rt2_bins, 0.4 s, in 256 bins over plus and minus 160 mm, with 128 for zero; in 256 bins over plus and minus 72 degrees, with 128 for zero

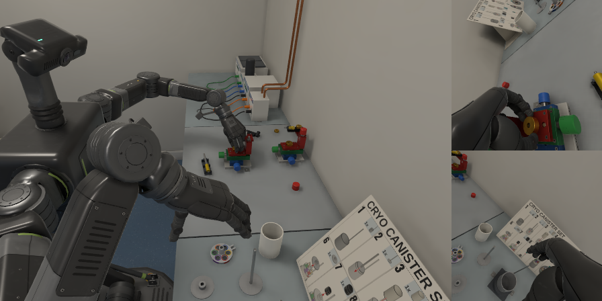R 382 -306 358, 0 0 -100, 98 20 0, 96, tips 15 -12 123, 21 106 124, 4 106 125, -13 107 122, -28 104 102. L 507 350 84, 21 12 -97, -46 89 1, 27, tips 15 -28 124, 24 -69 125, 6 -71 125, -9 -40 63, -21 -39 57. Base. Camera 382 -626 746, 7 82 -57, 100 -8 2

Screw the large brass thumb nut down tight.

0 128 128 128 128 128 128 0 128 128 128 128 128 128 128 128 128 128 128 128 128 128 128 128 128 126 128 128 121 240 131 105 118 127 140 124 127 141 123 128 128 124 128 128 124 128 128 128
